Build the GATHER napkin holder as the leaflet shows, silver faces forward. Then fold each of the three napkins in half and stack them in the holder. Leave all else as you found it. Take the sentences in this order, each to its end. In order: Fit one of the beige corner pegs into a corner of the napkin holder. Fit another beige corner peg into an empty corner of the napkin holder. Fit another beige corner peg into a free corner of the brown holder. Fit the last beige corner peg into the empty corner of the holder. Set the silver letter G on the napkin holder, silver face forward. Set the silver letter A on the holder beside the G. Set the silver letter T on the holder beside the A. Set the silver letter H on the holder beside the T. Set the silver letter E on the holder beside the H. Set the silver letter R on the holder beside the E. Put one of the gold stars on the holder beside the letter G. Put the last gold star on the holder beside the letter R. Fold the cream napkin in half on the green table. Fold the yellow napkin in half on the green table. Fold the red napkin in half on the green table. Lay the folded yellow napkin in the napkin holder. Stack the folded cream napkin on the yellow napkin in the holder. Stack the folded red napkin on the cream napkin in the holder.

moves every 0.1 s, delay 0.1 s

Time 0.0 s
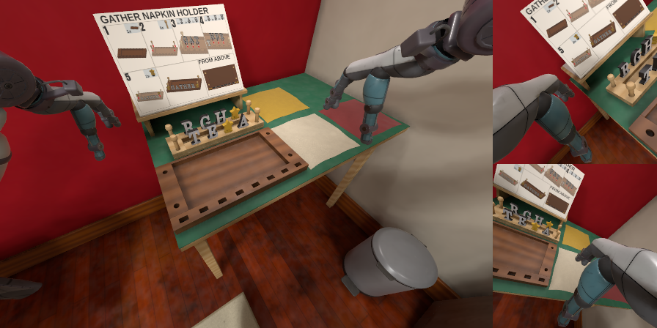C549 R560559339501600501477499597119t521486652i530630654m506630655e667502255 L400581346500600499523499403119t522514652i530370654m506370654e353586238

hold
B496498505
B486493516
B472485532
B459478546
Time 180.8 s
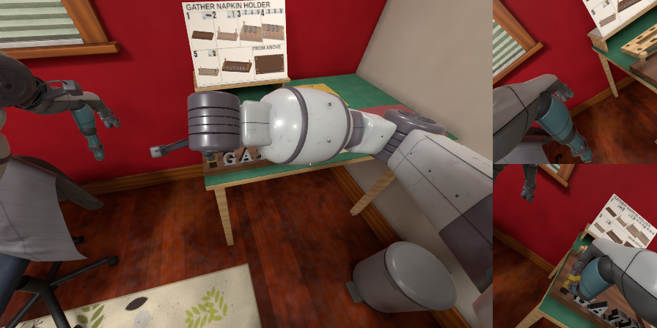C549 R473590342497598518472482594010t522542653i530573654m506572654e592568330 L400581346500600499523499403119t522514652i530370654m506370654e353586238

R500504501t500508498m501496498
R500503501
R500503500
R500504500
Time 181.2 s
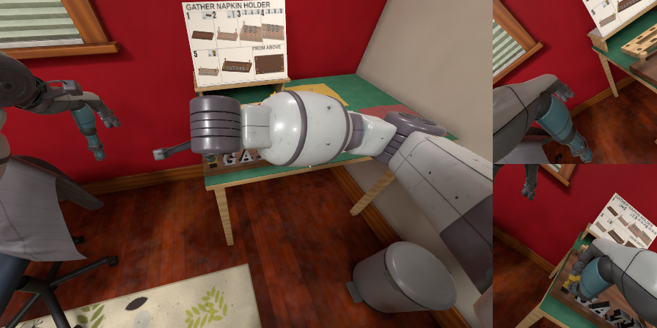C549 R473592342497598518471482594010t521542653i530573654m506572654e593569330 L400581346500600499523499403119t522514652i530370654m506370654e353586238

R500504500
R500504500
R500503500
R500503500e501499500
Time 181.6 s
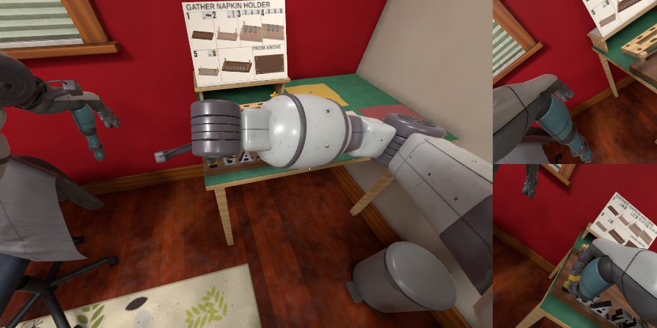C549 R473593342497598518471482594010t521542653i530573654m506572654e593570329 L400581346500600499523499403119t522514652i530370654m506370654e353586238

R500504500e502498500
R500504500
R500504500
R500503500
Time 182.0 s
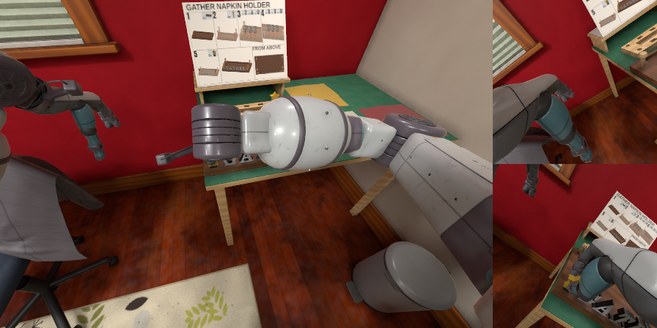C549 R473595342497598518471482594010t521542653i530573654m506572654e593570329 L400581346500600499523499403119t522514652i530370654m506370654e353586238

R500503500
R500503500
R500504500
R500503500
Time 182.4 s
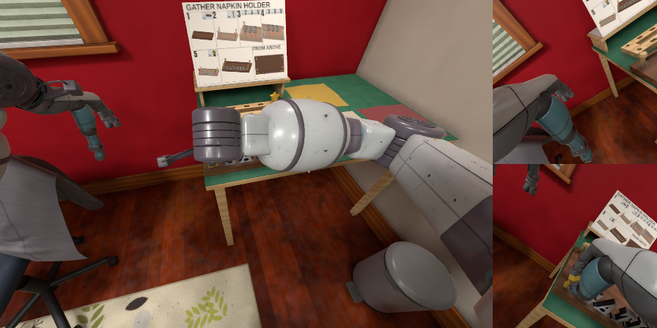C549 R473596342497598518471482594010t521542653i530573654m506572654e593571329 L400581346500600499523499403119t522514652i530370654m506370654e353586238

R500502500
hold
hold
Rt500495500i500503500m500503500
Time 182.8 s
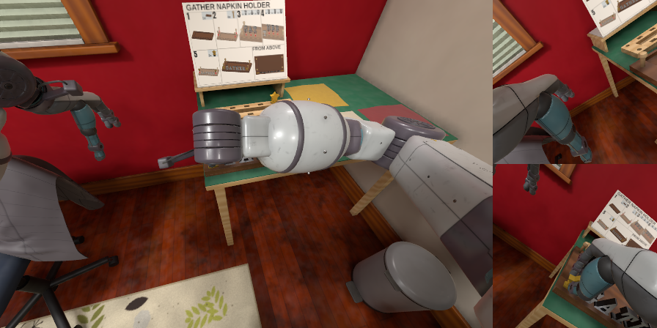C548 R473597342497598518471482594010t521542653i530573654m506572654e593571329 L400581346500600499523499403119t522514652i530370654m506370654e353586238

hold
Rt501495500
Rt500494500i500502500m500502500
Rt499493500i500501500m500501500
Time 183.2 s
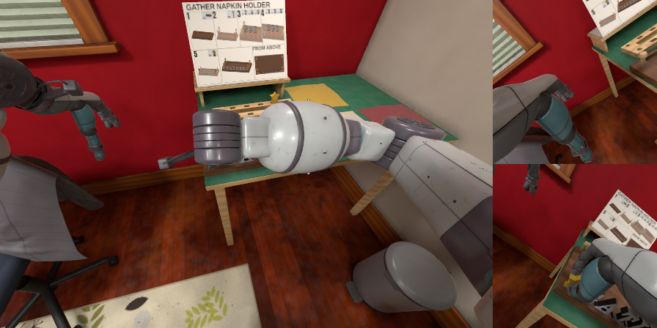C549 R473597342497598518471482594017t522538653i530576654m506575654e594571329 L400581346500600499523499403119t522514652i530370654m506370654e353586238

Rt498493500m499500500
Rt498494500i500499500
hold
hold
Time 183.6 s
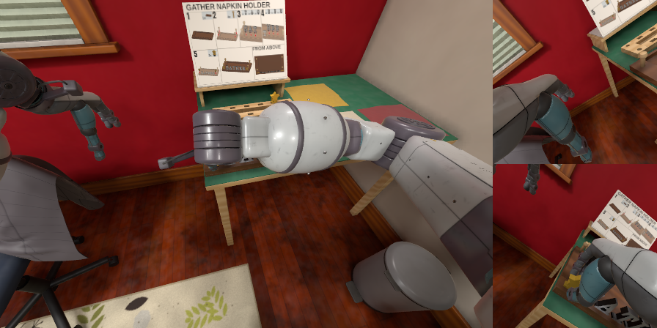C549 R473597342497598518471482594026t520530653i530576654m506575654e594571329 L400581346500600499523499403119t522514652i530370654m506370654e353586238

hold
R500498500
R500496501
R500493500
R500490500
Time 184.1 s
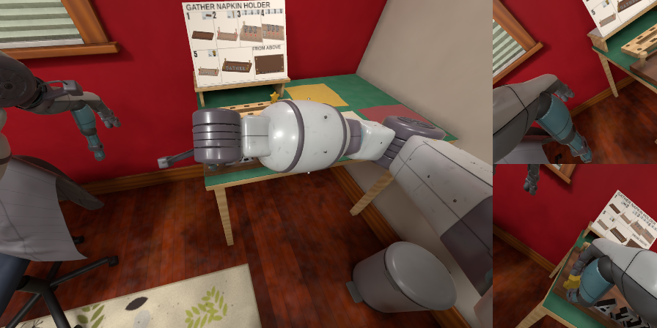C549 R473596342497598518471482594027t520528653i530576654m505575654e593571329 L400581346500600499523499403119t522514652i530370654m506370654e353586238

R500487500
R500486500
R500484500
R500484500e498489504
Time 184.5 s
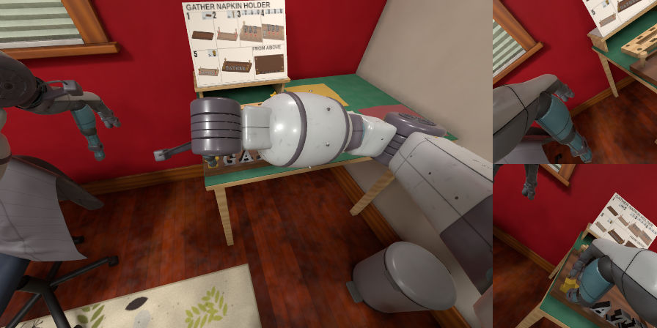C549 R473592342497598518471482594027t520528653i530576654m505575654e593569330 L400581346500600499523499403119t522514652i530370654m506370654e353586238

R500490500
hold
hold
hold
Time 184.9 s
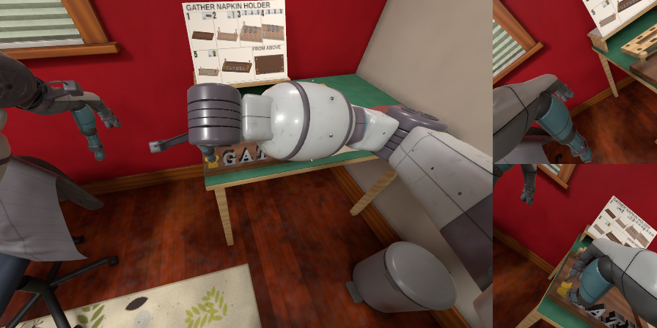C548 R473587342497598518471482594027t520528653i530576654m505575654e592566331 L400581346500600499523499403119t522514652i530370654m506370654e353586238

R500494500t502506500i500507500m500507500
R500489500
R502486503
R504487507
R507490513
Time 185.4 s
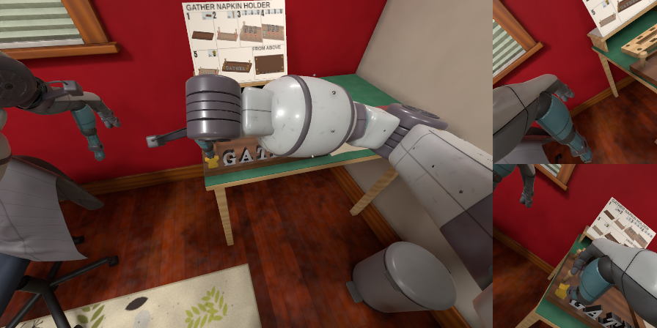C548 R474584343497598518471482594028t521533653i530582654m505582654e592565331 L400581346500600499523499403119t522514652i530370654m506370654e353586238

R510495517
R512499520
R513500522e519496494
R514500524e520494494
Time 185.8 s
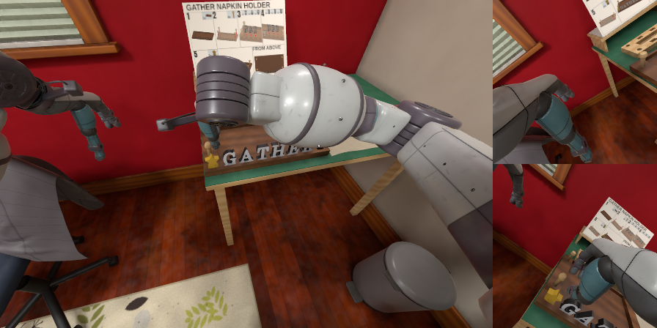C549 R477581348497598518471482594028t521534653i530583654m505582654e597563330 L400581346500600499523499403119t522514652i530370654m506370654e353586238

R516500526
R517500527
R517500529
R518500530500501501500
